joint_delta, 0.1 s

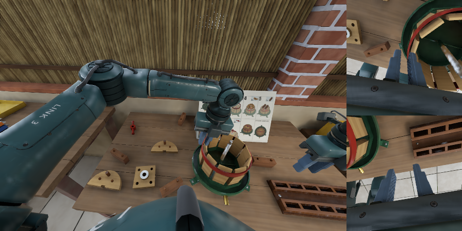R joints 82 91 -75 129 -86 95 36, 314 -372 234, 1 0 -100, 3 -100 0, 32. L joints 99 -4 -98 83 100 -90 -94, 397 -83 217, 0 13 -99, 1 -99 -13, 13. Torso joints 437. Base. Camera 114 7 574, 76 7 -64, 9 -100 0

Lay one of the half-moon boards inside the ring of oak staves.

R502432513502503518470508 L513583516584509489522500 B500500500
